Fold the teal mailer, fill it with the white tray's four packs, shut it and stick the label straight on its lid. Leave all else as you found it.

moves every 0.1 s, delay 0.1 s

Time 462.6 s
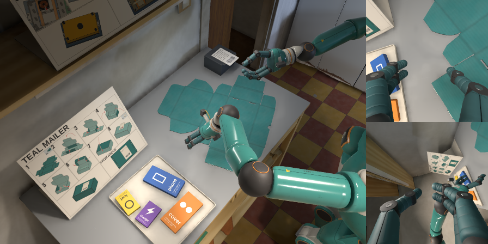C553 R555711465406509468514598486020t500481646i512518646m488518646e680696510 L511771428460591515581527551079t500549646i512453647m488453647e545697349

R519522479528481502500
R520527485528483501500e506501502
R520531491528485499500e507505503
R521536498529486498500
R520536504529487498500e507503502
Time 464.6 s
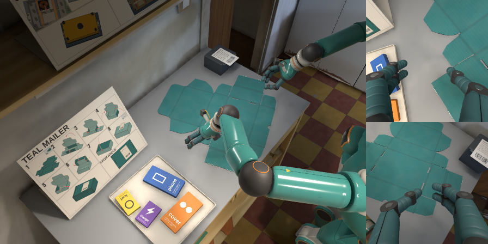C553 R588761498442581511499486599020t500481646i512518646m488518646e692702513 L511772428460591515581527551079t500549646i512453647m488453647e545697349

R503499513507501499500
R502499510506501499500
R502500507504501500500
R501500504502500500500
hold
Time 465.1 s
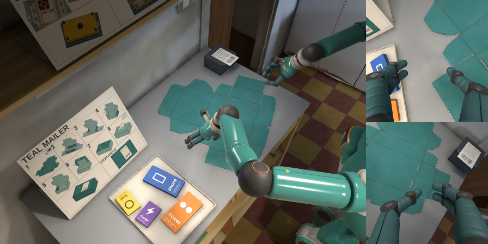C553 R589761504443580521500475597020t500481646i512518646m488518646e693702514 L511772428460591515581527551079t500549646i512453647m488453647e545698349

hold
R490507507 L499513500
R481514515 L497526501
R478517518 L496531500
R478516518 L498527500e499510506
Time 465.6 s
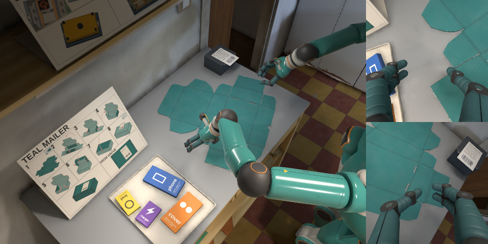C553 R584765508444580521500475597020t500481646i512518646m488518646e689704513 L510779428460591515581527551079t500549646i512453647m488453647e544701350

R479516517 L500522500
R479516518 L500517500
R479515518 L501510500
R478518518
R477517518 L499509498
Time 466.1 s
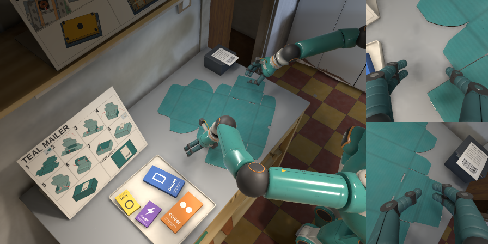C553 R572774518444580520500475597020t500481646i512518646m488518646e679711511 L510786429461590517582526552077t500546645i512453647m488453647e544704352

R478516518 Lt500504501
R478515518501501501500 Lt500505501
R478515519
R478516518 Lt500506501
R481517515
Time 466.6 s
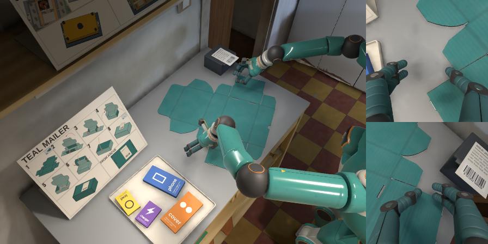C553 R560783528444580521500475597020t500481646i512518646m488518646e666719506 L510786429461591517582525552077t500546645i512453647m488453647e544705352

R487517509 Lt500507500
R493515505
R497510502 Lt500507500
Lt500507500
hold
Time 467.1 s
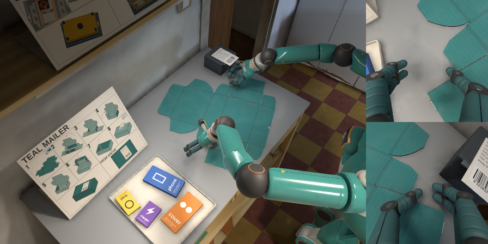C553 R555789531443579521500475597018t500483645i512518646m488518646e659725501 L510786429461591517582525552078t500548645i512453647m488453647e544705352

Rt500497501 Lt500507500
R501504502 L501508499t500508500
R504502501t500495502 L504505497
R510500498 L508502495
R520500491500502499500t500495502 L511501493497503501500t500508500
R528501485500505499500t500495502 L512501492498505501500
R531502483500506499500 L512502492499506501500
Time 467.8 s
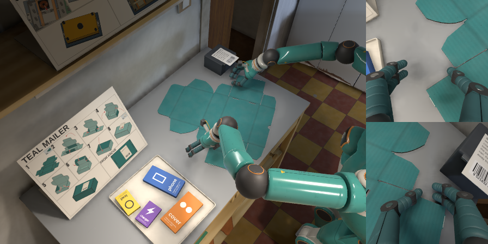C553 R559789529443579522502475597019t500482645i512518646m488518646e664723504 L513786427461591516582526551081t500551645i512453647m488453647e544704350

R531502482500505499500t500496501 L511502492499506501500t500503500
R532503481500505499500 L511503492499506500500t500502500
R532503481500506499500 L512503492499506500500t500501500
R531503481499506499500 L512503492499506500500t500501500
R531503481499506499500 L512503492499506500500t500500501
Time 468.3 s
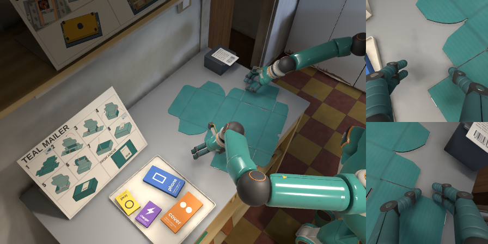C553 R576789520446579528512474596021t500480646i512518646m488518646e678719511 L519785424462590521587527542083t500553646i512453647m488453647e544702344

R531503481500506500500e520497505 L512503493499506500500
R531503481500506500500t500498500 L512503493499506500500t500499500
R531504480500506499500 L512503492498506500500
R531504480499506499500 L513503493499506501500t500501499
R532503480499506499500t500498501 L513502494499506501500
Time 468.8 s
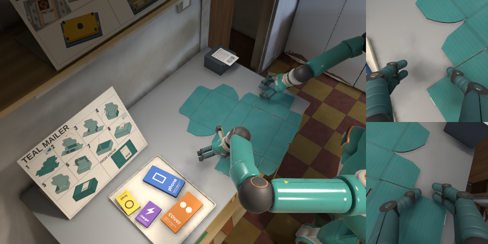C553 R592789510449579534523474594021t500480645i512518646m488518646e689719514 L525786420465591524591527532079t500549646i512453647m488453647e544701339

R532503480500506499500 L513502493499506500500
R531503479500505499500 L513502494499506500500t500503500
R529503480500505499500 L513502494499506500500t500503500
R519503488500504499500 L509502496499504500500
R509501495t500496501i500501500m500501500 L503500498
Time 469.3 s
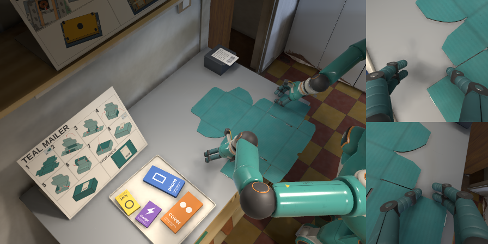C553 R608789500453579539532474591020t500481645i512518646m488518646e696720514 L532786418467590527594527522079t500548645i512453647m488453647e545701335

R507490496t500495501e503489501 L498490502t500503500e501492500
R510477493t500494501i500503500m500503500 L495478504t500503500e502487499
R514470490t500498500 L496469504t500499500e503485497
R517473487t500500499 L498472502e503487496
R511483492t500502499 L499482501t500498500e503490498
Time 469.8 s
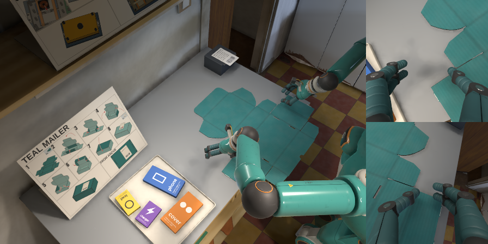C553 R614781496454580539533474591027t500476646i512520646m488520646e699714515 L531778418468591527594527521082t500551645i512453647m488453647e546696334

Le501497499
hold
hold
R496498505491500502500t500497500i500503500m500503500 L512500499498512500500
R492498509482499504500t500495500i500505500m500505500 L525502496496523500500t500496500i500503500m500503500
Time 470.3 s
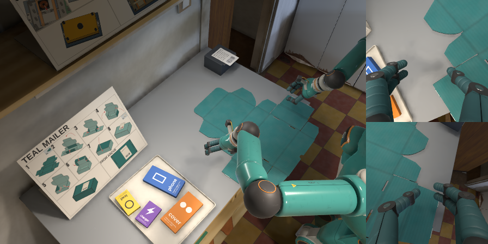C553 R616776494454580539533474591026t500478645i512521646m488521646e701711515 L531773419468591527594527521080t500550645i512453647m488453647e546694333

R491498512480499505500 L530502496496527500500t500498500i500501500m500501500
R491497512480500505500t500496500i500504500m500504500 L530503496495527500500t500496500i500503500m500503500
R491497512479500505500t500496500i500504500m500504500 L530503497495527500500t500499500i500501500m500501500
R491498512479499505500t500496500i500505500m500505500 L530503497495527500500t500497500i500503500m500503500
R491498512480499505500t500495500i500505500m500505500 L530502496495527500500t500499500i500501500m500501500e501495502
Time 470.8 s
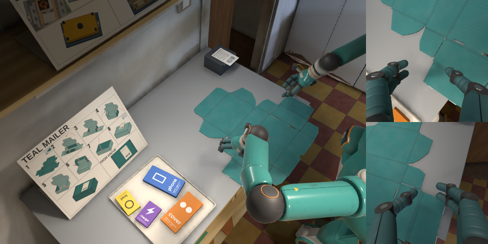C553 R611775499448585509534511593038t500472645i512527646m488527646e712708514 L546774417482593532592527472075t500546645i512455647m488455647e547693330

R490498512480500505500i500504500m500504500 L530502496495527499500t500497500i500503500m500503500
R490499512479500505500t500495500i500505500m500505500 L530503497495527499500t500499500i500501500m500501500
R491500511480499505500t500496500 L529503497495527500500t500495500i500504500m500504500
R491499511480499506500t500495500i500505500m500505500 L530503497495527500500t500499500i500501500m500501500
R491499511479500505500i500504500m500504500 L530502498495526500500t500496500i500503500m500503500
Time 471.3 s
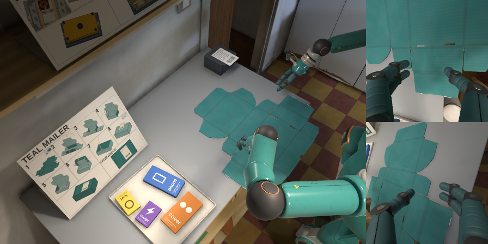C553 R606774505440577477530549582051t500465645i512533646m488533646e713711514 L563775415498596528565522428070t500544645i512457647m488457647e547692332

R491499511479500505500t500495500i500506500m500506500 L530502498495526500500t500501500i500501500m500501500
R490499510480499506500i500504500m500504500 L530502497495527499500t500499500e499497518
R490500510480499505500t500494500i500506500m500506500 L530503497495527499500i500501500m500501500
R491500510479500505500t500496500i500504500m500504500 L530503498495527500500
R491500510479500505500t500494500i500506500m500506500 L530503497495527500500t500496500i500503500m500503500
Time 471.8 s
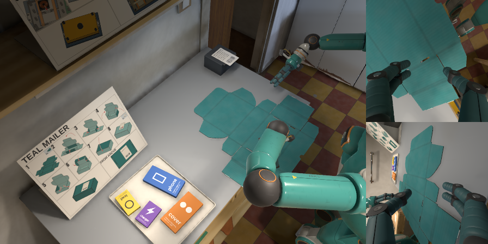C553 R600773510434556450523579557063t500459645i512540646m488540646e708725514 L580776414510598517521514403066t500542645i512459647m488459647e546691341

R490501510480500505500t500497500i500504500m500504500 L530503497495527500500t500498500
R490501510480500505500t500494500i500506500m500506500 L531505498495527500500t500496500i500503500m500503500
R491501509482499504500t500496500i500504500m500504500 L529509498495525500500t500501500i500501500m500501500e502503533
R494500506489499503500 L521514498497518499500t500501500e502505525
R498500502496500501500 L510517499499509499500t500501500
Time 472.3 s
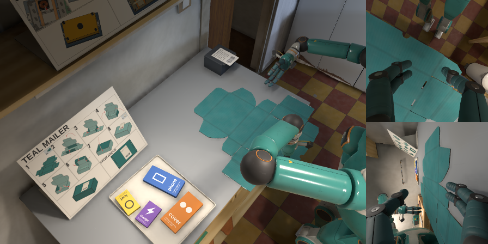C553 R595772515431527433515596523078t500452645i512547646m488547646e694739510 L597779412515599500471505405060t500538646i512462647m488462647e547693357

L504519499499503500500
L502521499
L500521501
L499519501
L500512500
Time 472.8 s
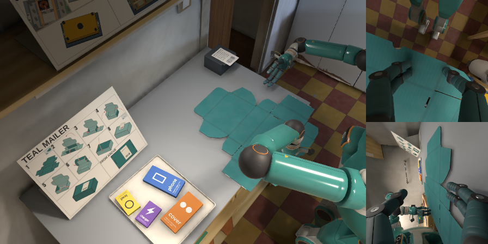C553 R595772515431524432514597519079t500451645i512548646m488548646e692740510 L600790412515599497463503407060t500539645i512462647m488462647e547700363

L500505499
hold
L500500500
R499502499
R495509494
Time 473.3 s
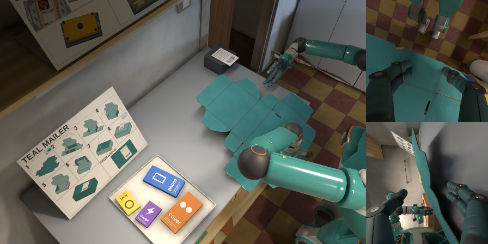C553 R595772515431524432514597520079t500451645i512548646m488548646e692740510 L600793412515599498463503407061t500539645i512462647m488462647e546702364

R490516488
R484515482
R481508478
R479503475
R478501474e494500499
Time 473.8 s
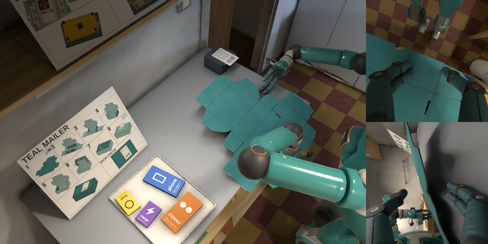C553 R588777508431524432514597519079t500451645i512548646m488548646e689743508 L600793412515599498463503407061t500539645i512462647m488462647e546702364

R477500473e492500498
R477500474
R477499473
R480500475 L499498501501500501500
R488500485 L497481505503500504500
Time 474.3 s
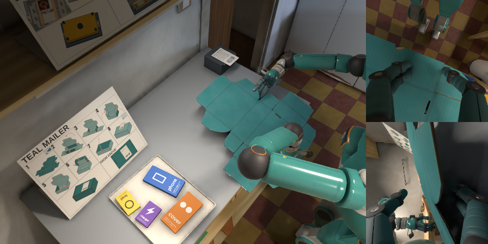C553 R576778493431524432514597519079t500451645i512548646m488548646e684745506 L600793412515599498463504407060t500539645i512462647m488462647e546702364

L494466510505500509500
L490475518508501516500e509474514
L487492525512501522500
L485499528514500525500
L484500528514500525500
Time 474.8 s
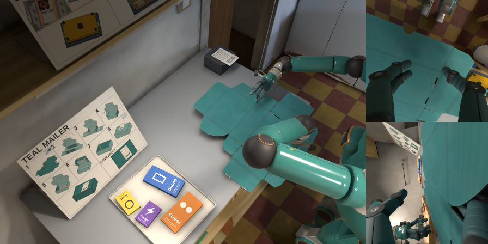C553 R573777489431524432514597520080t500451645i512548646m488548646e682745505 L595783420492599511461507408061t500539645i512462647m488462647e550692369

L484500528514500525500
L484501528514500525500
R500500500 L487506524513500522500
L490513518510500516500
L494517510505500509500
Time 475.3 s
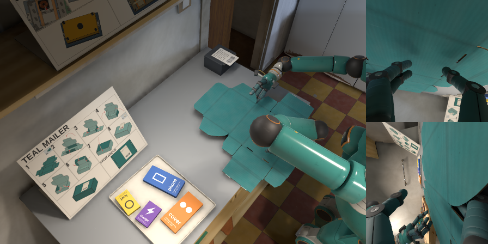C553 R573778489431524432514597519080t500451645i512548646m488548646e682745505 L585783435450579534457511410061t500539645i512462647m488462647e558697389

R500500500501500501500 L498518503
R502499498505497505500 L500513500
R504498496509494509500
R505494495512493511500m500497500
R507490494512493512500i500498501m500496500
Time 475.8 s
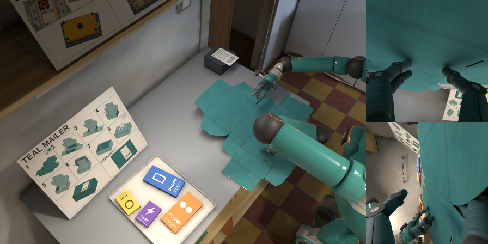C553 R574778488432524431506596527082t500451645i512549646m488551646e682746505 L583788438442573537456510411061t500540645i512462647m488462647e561703394

R509487493512493512500
R509486492512493512500m500495500 Lt500499501
R510486492512493512500i500496500
R510487491512493512500m500494500
R511488491511493512500i500495500 Lt500499502
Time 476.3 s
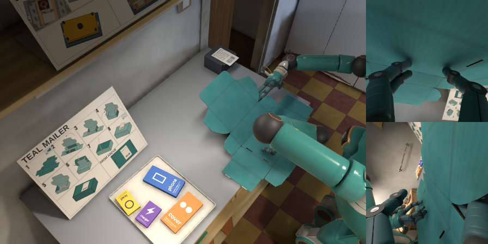C553 R579772484434524428480586547082t500451645i512550647m488551646e689746507 L583787438442572537456510411061t500540645i512462646m488462647e561702394

R512489490511493513500m500493500
R513491490512493513500e514497504
R514493489512494512500i500496501m500492500 Lt500499501
R514494489512494512500 Li500499500
R515495489512494513500 L499511499501501497500
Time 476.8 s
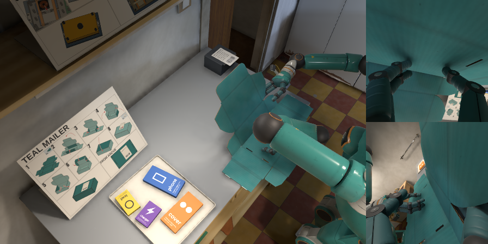C553 R587767479436524427456566560081t500451645i512548646m488550647e697745508 L584787438441572536456509411061t500540646i512462646m488462647e561703394

R515497489511494513500m500492500
R515499488512494513500 L499511499
R515500489512495512500i500499500m500492500 Lt500499501
R515501489512495512500m500492500 Li500500501
R516504487512495513500i500501500m500493500
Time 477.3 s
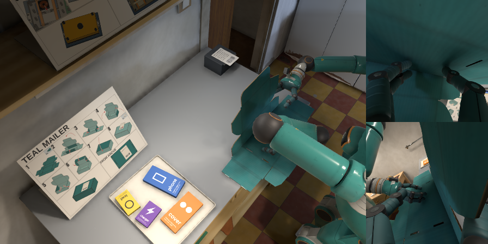C553 R596766473437524426436538567079t500451645i512546647m488548647e706748507 L584787438442573537456509411060t500539646i512461646m488462647e561703394

R518506486511495513500
R521510484511495513500i500502500
R523514482511495513500e524516488
R525519481510495511500e524525481
R523521482509496509500e523528477
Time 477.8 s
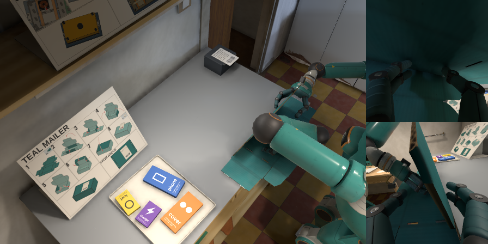C553 R607769464437524426424505565079t500451645i512547647m488547647e718753504 L584787438442573536456509411060t500539646i512461647m488462647e561703394

R513514490505498505500m500495500e514518485
R502505499500499500500e502507495 Lt500501500i500501499
R486491511494502492500e485499505
R472480522488504486500m500490501e471490513
R466480526484506482500
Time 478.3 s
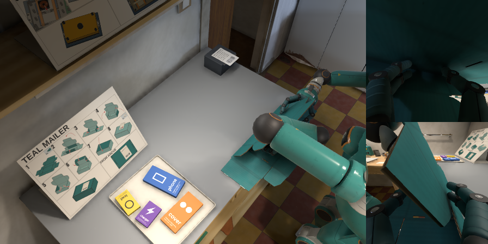C553 R611773461438524426423498564079t500451645i512547647m488547646e721761498 L584787438442573537456509411060t500539645i512462646m488462647e561703394

R466485525483507480500m500501500
R469491522483507480500m500503500 Lt500501501
R473496519483507480500m500505499
R475500517483507480500m500504500 Li500499501
R475502517484507481500i500501500
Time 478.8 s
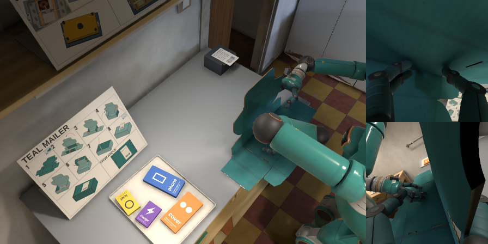C553 R594766474438524425438544565078t500451645i512547647m488545647e704754504 L584788438442573537456509411060t500539645i512462646m488462647e561703394

R476505517484508481500i500501499 Lt500502502
R478507515485508482500
R486505509491505489500i500501499
hold
Ri500501500 Lt500502501
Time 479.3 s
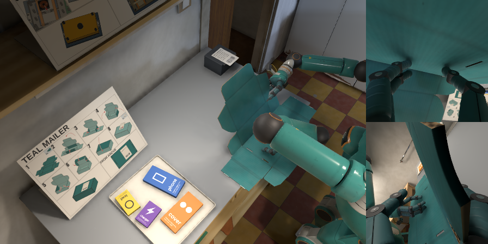C553 R583768481437524426465576555080t500451645i512548646m488548647e692751505 L584787438442573537456509411060t500539646i512462647m488462647e561703394

hold
R499501501500500500500
hold
R504505502503499502500
R515512503507498504500i500500501
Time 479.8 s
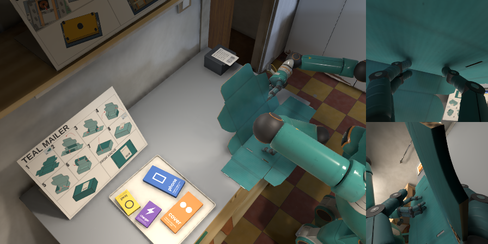C553 R583768481436524427465576555080t500451645i512549646m488548647e692751505 L584787438442573537456509411060t500539646i512461647m488462647e561703394

R523517505510497506500
R525519506511496507500i500499500
R524518505511496507500
R524519505512496507500 Lt500502500i500500499
R525516504511497507500
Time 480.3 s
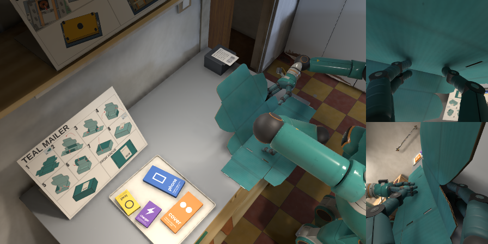C553 R596777484437530428453559566080t500451645i512548647m488548647e702754504 L584787438442573537456509411060t500539646i512461647m488462647e561703394

R525511501509497506500
R523503496506497504500e525494501 Lt500503501
R519492488e524490503
R514486480e521491502
R507485475500500499500e514493501
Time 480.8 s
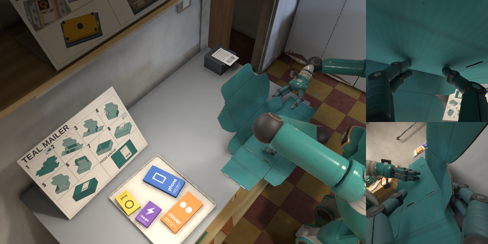C553 R609778481438534430446547570081t500451645i512550646m488548647e716752504 L584788438442573537456509411061t500539645i512462646m488462647e561703394

R498487473
R490491473i500496501
R484496474
R478501477i500495501
R480503485 Lt500502502
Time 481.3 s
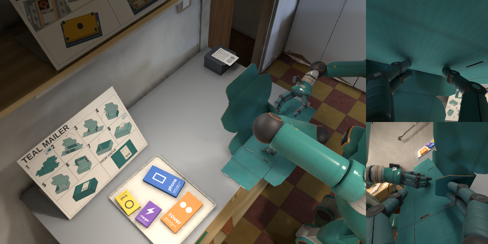C553 R606773466438535430447547570080t500451645i512548647m488548647e717751505 L584788438442573537456509411061t500540645i512462646m488462647e561703394

R490502494i500498500
R507500509
R525498527
R534494541i500501500
R534491547i500502500e527484501
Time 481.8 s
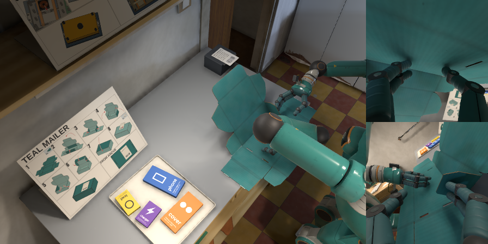C553 R609773471438535430447547571079t500451645i512545647m488548647e718751505 L584787438442573537456509411060t500539646i512462646m488462647e561703394

R524492537e517486502
R510496518
Ri500501500
hold
Lt500503500
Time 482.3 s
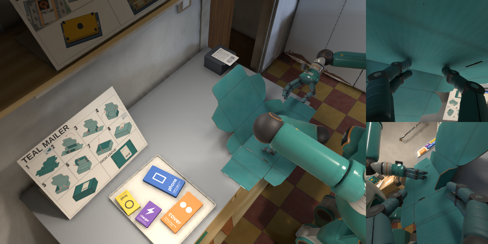C553 R617770483438534430446547570080t500451645i512547647m488548647e726746505 L584787438442573536456509411060t500539646i512462646m488462647e561703395

R499500501
hold
R498501502
hold
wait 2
R505501493498503501500t500502500i500499500 L499497502500500495500t500504501i500499500m500498500
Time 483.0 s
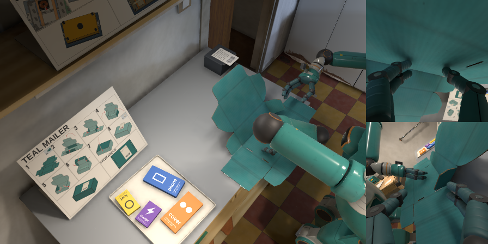C553 R617770484438534430447547570080t500451645i512547647m488548647e725746505 L584788438442573537456509411061t500540645i512462646m488462647e561703395

R511502485496506502500t500508500i500495500m500495500 L500487505498499492500t500508501i500496500m500496500
R514502482496507503500t500505500i500496500m500496500 L500486508497499491500t500506501m500496500
R515502481496507503500i500496500m500496500 L502493508495499491500t500503500i500495501m500495500
R514503482496507503500t500503500i500495500m500495500 L502498509495499491500t500501499i500496500m500496500
R514504482495507502500t500504500 L502499510495499491500t500503499i500494500m500494500
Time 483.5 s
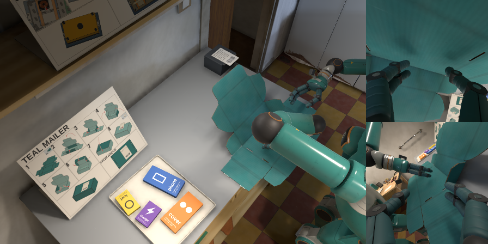C553 R623771475429527435453549573071t500456645i512543647m488544647e736747501 L585783441452582531459509409072t500546646i512457647m488457647e559697390

R513505482495507502500t500504500i500495500m500495500 L503500510495499491500
R512505481495507503500t500505500i500495500m500495500 L503500510494499490500t500503500i500496500m500496500
R509506480495507503500t500505500i500495500m500495500 L502500510494499490500t500504500i500495500m500495500
R508508479496507502500t500505500i500495500m500495500 L502501509495498491500
R507508479496507502500t500505500i500495500m500495500e515508483 L502501509495498491500t500505500i500495500m500495500
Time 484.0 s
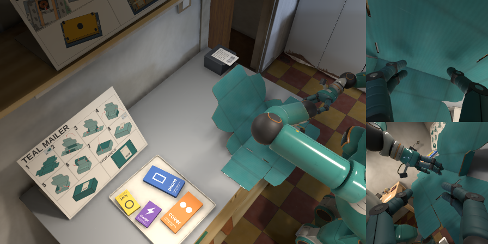C553 R629773465419518444461554574057t500463645i512536647m488537647e749750492 L586783446467592521462507408083t500550646i512451647m488451647e558695389

R506508479495506503500t500505500i500495500m500495500e513511482 L502500509494499491500t500503500i500497500m500497500
R506509479495506503500t500505500i500494500m500495500 L502500510494499491500t500506500i500495500m500495500
R506509479496507502500t500505500i500494500m500494500 L502503509495499492500t500503500i500498500m500497500
R505508479496507502500t500505500i500494500m500494500 L501508508496499493500t500505500i500495500m500495500
R505508478495507502500t500505500i500494500m500494500 L501514505497499495500
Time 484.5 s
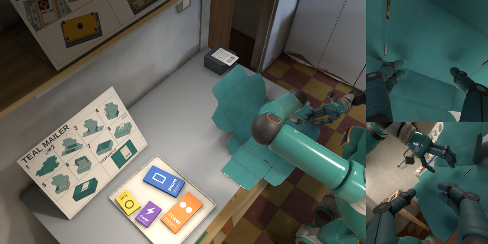C553 R632776454412510454468558575042t500470645i512529647m488530647e757756482 L587784451482598511465504406094t500556646i512445647m488445647e558697389

R506509478496507502500t500505500i500495500m500494500 L501518503498500497500
R506508479496507503500t500505500i500494500m500494500 L500518501
R506508479496507503500t500505500i500495500m500494500 L500512499
R505509479495507502500t500503499i500497499m500497499e511518454
R504508479495507502500t500511496i500491497m500491497e509517448 Lt500498501
